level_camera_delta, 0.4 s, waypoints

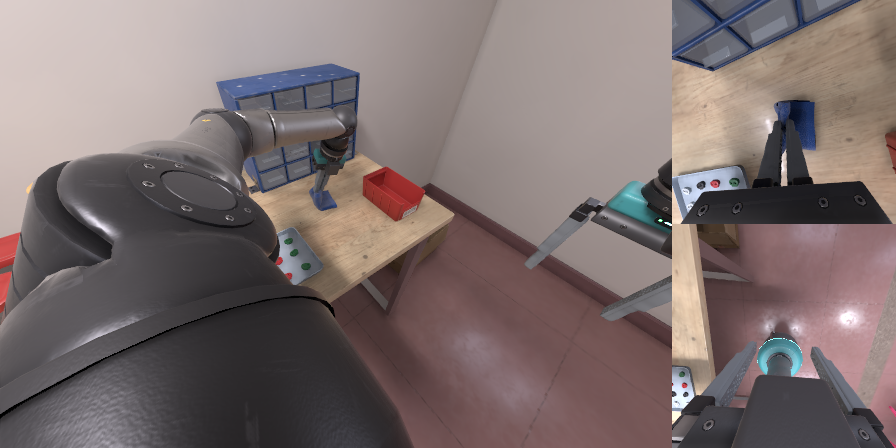R 316 273 150, 0 100 0, 58 0 -82, 80. L -54 426 558, -30 94 15, 89 22 39, 5. Camera 1262, 0 72 69, 100 0 0

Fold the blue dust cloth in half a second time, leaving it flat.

R500500500500500500500 L528520509487503532495
